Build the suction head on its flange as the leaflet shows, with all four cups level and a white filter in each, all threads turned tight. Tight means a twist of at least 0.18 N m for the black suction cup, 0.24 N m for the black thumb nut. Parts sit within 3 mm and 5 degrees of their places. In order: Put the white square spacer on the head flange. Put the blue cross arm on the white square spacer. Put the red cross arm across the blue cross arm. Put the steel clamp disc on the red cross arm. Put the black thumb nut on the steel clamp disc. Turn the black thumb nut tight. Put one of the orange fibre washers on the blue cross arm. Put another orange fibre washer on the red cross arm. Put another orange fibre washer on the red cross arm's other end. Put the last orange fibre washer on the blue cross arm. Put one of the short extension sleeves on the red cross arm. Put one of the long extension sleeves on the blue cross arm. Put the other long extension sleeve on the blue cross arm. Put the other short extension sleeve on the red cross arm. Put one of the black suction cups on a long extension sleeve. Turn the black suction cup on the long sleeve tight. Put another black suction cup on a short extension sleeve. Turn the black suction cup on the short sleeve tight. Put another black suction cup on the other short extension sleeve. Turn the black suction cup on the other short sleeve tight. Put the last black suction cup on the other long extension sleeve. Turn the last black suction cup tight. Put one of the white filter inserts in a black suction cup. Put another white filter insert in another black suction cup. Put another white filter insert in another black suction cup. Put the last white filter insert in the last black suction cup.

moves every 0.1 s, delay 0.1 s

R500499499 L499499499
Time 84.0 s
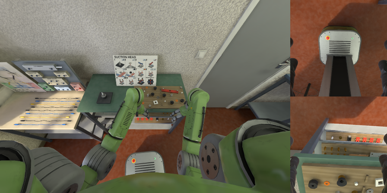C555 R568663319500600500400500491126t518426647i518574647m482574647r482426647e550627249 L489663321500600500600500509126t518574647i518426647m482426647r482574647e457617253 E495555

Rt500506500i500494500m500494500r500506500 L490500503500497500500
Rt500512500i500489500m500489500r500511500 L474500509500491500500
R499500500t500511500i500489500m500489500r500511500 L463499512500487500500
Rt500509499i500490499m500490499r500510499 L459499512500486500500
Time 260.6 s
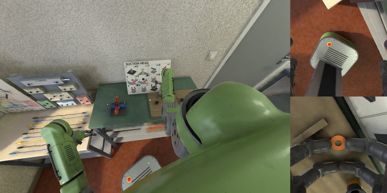C552 R545682401500600500542500591016t518484631i518516631m482506630r482494630e539628324 L405669287500600500544500590126t518574647i518426647m482426647r482574647e447625225 E465552

R498485498500499500500
R494480496500496500500
R484477492500491500500
R474477488500486500500
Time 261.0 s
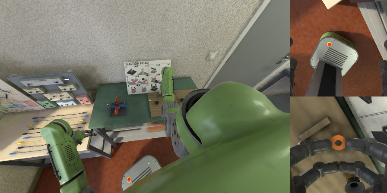C552 R544677400500600500540500592016t518484631i518516631m482506630r482494630e539628324 L405669287500600500544500590126t518574647i518426647m482426647r482574647e447625224 E465552

R467481485500482500500
R465485485499480500500
R464489485499479500500
R464490485499480500500
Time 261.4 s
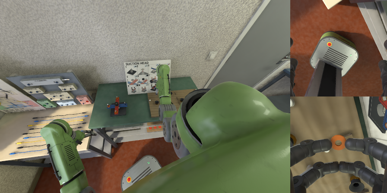C552 R532670395500600501518499598016t518484631i518516631m482506630r482494630e534628321 L405669287500600500544500590126t518574647i518426647m482426647r482574647e447625225 E465552

R465491484500480500500
R465492484500480500500
R465492484499480500500
R464492485499480500500
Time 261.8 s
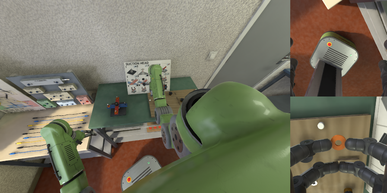C552 R517666389500600501489499599016t518484631i518516631m482506630r482494630e528629316 L405669287500600500544500590126t518574647i518426647m482426647r482574647e447625224 E465552

R464492485500480501500
R465493484500480501500
R466492484499480500500
R465492484499480500500
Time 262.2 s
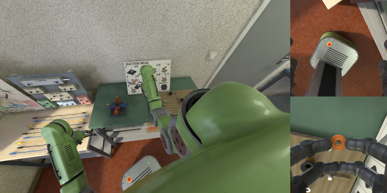C552 R502663383500600501460499592016t518484631i518516631m482506630r482494630e523628313 L405669287500600500544500590126t518574647i518426647m482426647r482574647e447625224 E465552

R465492485500481500500
R465492485500481501500
R466492485500480501500
R466492485500480500500
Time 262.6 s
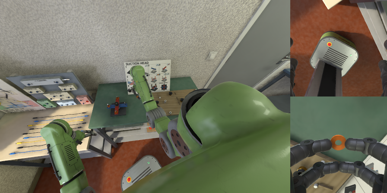C552 R488660377500600500436500577016t518484631i518516631m482506630r482494630e517625311 L405669287500600500544500590126t518574647i518426647m482426647r482574647e447625225 E465552

R466493484500480500500
R465494485500480500500
R466497485499481500500
R468498486500482501500
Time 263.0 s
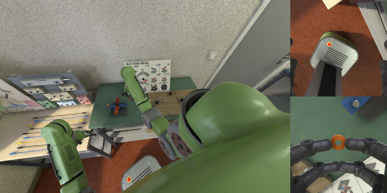C552 R473658371501600500417500555016t518484631i518516631m482506630r482494630e511622309 L405669287500600500544500590126t518574647i518426647m482426647r482574647e447625225 E465552

R475503489500486501500
R484506492500490501500
R493505496
hold
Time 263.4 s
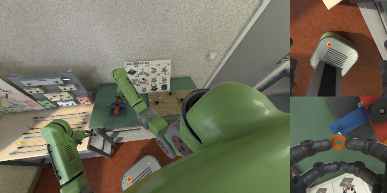C552 R463659367500600500407500537016t518484631i518516631m482506630r482494630e506622309 L405669287500600500544500590126t518574647i518426647m482426647r482574647e447625225 E465552

hold
hold
hold
hold
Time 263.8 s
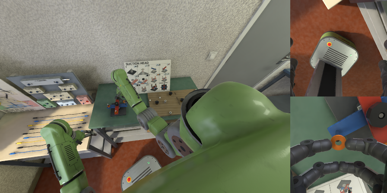C552 R462660367500600500407500536016t518484631i518516631m482506630r482494630e506623309 L405669287500600500544500590126t518574647i518426647m482426647r482574647e447625225 E465552

R501499499
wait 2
R502501499
R502503499
R502506499
R501508499e501502500
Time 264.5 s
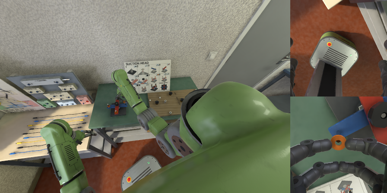C552 R462661367500600500407500536016t518484631i518516631m482506630r482494630e507623308 L405669287500600500544500590126t518574647i518426647m482426647r482574647e447625225 E465552

R501510499e501502498
R501511499
R501512499
R500511499
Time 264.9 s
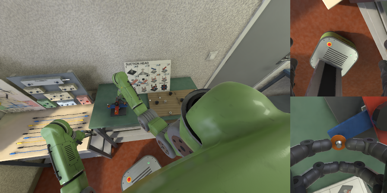C552 R462666367500600500407500536016t518485631i518516631m482506630r482494630e507625308 L405669287500600500544500590126t518574647i518426647m482426647r482574647e447625225 E465552

R500511499
R501511499
R501508499
R501504499
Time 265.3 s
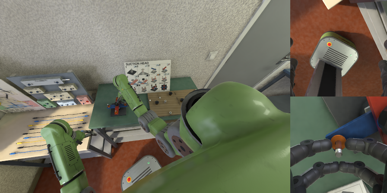C552 R462671366500600500407500536015t518485631i518516631m482506630r482494630e508628307 L405669287500600500544500590126t518574647i518426647m482426647r482574647e447625224 E465552

hold
R501500499
hold
hold
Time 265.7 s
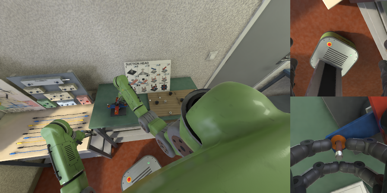C552 R462671366500600500407500536015t518485631i518516631m482506630r482494630e508628307 L405669287500600500544500590126t518574647i518426647m482426647r482574647e447625225 E465552

Rt500501499i500497499m500498499r500502499
Rt500500501i500499500m500499500r500501500
Rt500499500i500501500m500501500r500499500
Rt500498500i500502500m500502500r500498500
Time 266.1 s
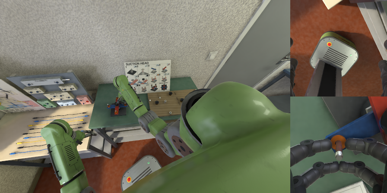C552 R462671366500600500407500536016t518484631i518516631m482507630r482493630e508628307 L405669287500600500544500590126t518574647i518426647m482426647r482574647e447625224 E465552

Rt500497500i500503500m500503500r500497500
Rt500494500i500507500m500511500r500489500
Ri500505500m500511500r500489500
Ri500501500
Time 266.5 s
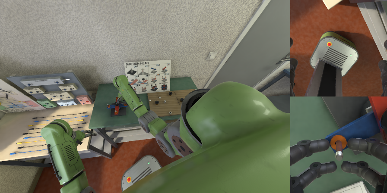C552 R463672366500600500407500536025t518480631i518521631m482514630r482487630e508628307 L405669287500600500544500590126t518574647i518426647m482426647r482574647e447625224 E465552

Ri500498499
Rt500500499
Rt500501500i500498500
Rt500502500
Rt500502500
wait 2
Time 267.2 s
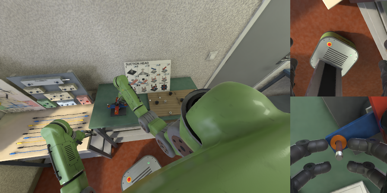C552 R463672366500600500407500536024t518480631i518519631m482519630r482481630e508628307 L405669287500600500544500590126t518574647i518426647m482426647r482574647e447625224 E465552

R500490499
R500480499
R501472500
R503470500
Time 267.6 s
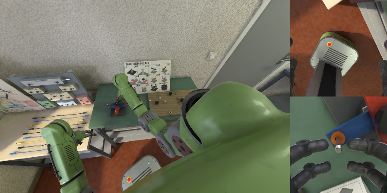C552 R462666366500600500407500536023t518480631i518519631m482519630r482481630e507627307 L405669287500600500544500590126t518574647i518426647m482426647r482574647e447625224 E465552

R510474500500499500500
R520483500500498499500t500499500i500502500m500502500r500498500
R534491501500497499500
R546497502499496500500
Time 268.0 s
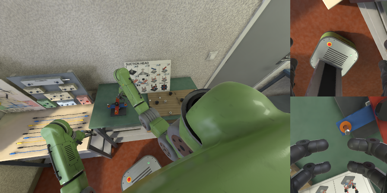C552 R468657367500600501406500534024t518479630i518520631m482520630r482480630e509622307 L405669287500600500544500590126t518574647i518426647m482426647r482574647e447625225 E465552

R552503501499496500500
R553506501500496499500
R553507500500495499500
R553508498500495499500
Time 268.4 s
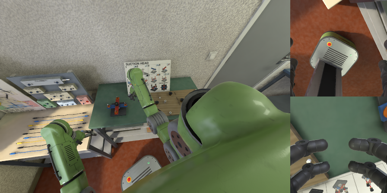C552 R488659368499600500404499528026t518479631i518521631m482521630r482479630e519623303 L405669287500600500544500590126t518574647i518426647m482426647r482574647e447625225 E465552

R553508496500496499500
R552508493500496499500
R552507490500495499500
R552507489500495499500
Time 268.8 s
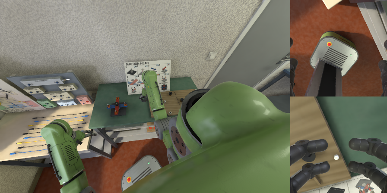C552 R510662366499600501402499522026t518479631i518521631m482521630r482479630e528625296 L405669287500600500544500590126t518574647i518426647m482426647r482574647e447625225 E465552

R551507487499495499500
R551507485499496499500
R550507483500496499500
R549509483500496499500
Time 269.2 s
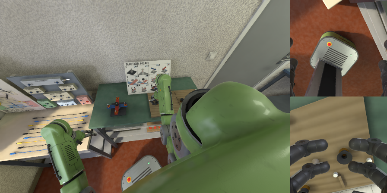C552 R531665361499600500401499516026t518479631i518521631m482521630r482479630e534626289 L405669287500600500544500590126t518574647i518426647m482426647r482574647e447625225 E465552

R549510485500495499500
R546511488500496499500
R535512489500497499500
R522512489
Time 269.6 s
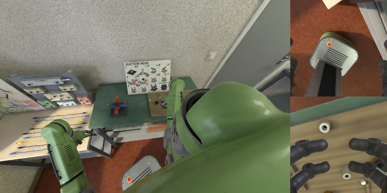C552 R551669356499600500400499510026t518479631i518521631m482521630r482479630e537628283 L405669287500600500544500590126t518574647i518426647m482426647r482574647e447625225 E465552

R510507493500499499500
hold
hold
R500499499
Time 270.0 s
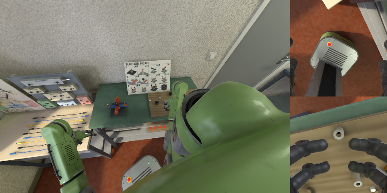C552 R555672353500600500400500508026t518479631i518521631m482521630r482479630e538630281 L405669287500600500544500590126t518574647i518426647m482426647r482574647e447625225 E465552

Re499475496
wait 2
R500506499
R500513499
R500515499
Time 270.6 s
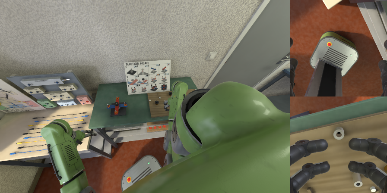C552 R555672353500600500400500508026t518479631i518521631m482521630r482479630e538630281 L405669287500600500544500590126t518574647i518426647m482426647r482574647e447625225 E465552

R500514499
R500513499
R500512498
R500510498500500500500
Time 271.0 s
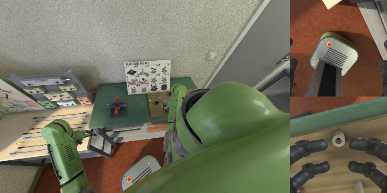C552 R554679353500600500400500508026t518479631i518521631m482521630r482479630e538633280 L405669287500600500544500590126t518574647i518426647m482426647r482574647e447625225 E465552

R500507499
hold
hold
hold
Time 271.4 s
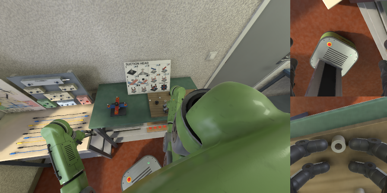C552 R554682353500600500400500508026t518479631i518521631m482521630r482479630e538634280 L405669287500600500544500590126t518574647i518426647m482426647r482574647e447625225 E465552

Rt500506500i500495500m500495500r500505500
hold
Ri500495500m500495500r500505500
Rt500503500i500495500m500495500r500505500
Rt500499500i500499500m500495500r500505500
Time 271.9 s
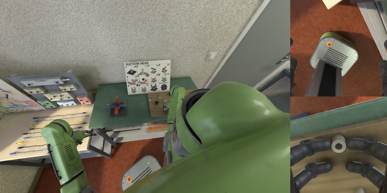C552 R554682353500600500400500508016t518484631i518517631m482517630r482483630e538634280 L405669287500600500544500590126t518574647i518426647m482426647r482574647e447625225 E465552

Rt500497500m500495500r500505500
Rm500495500r500505500
Rm500495500r500505500
Rm500495500r500505500
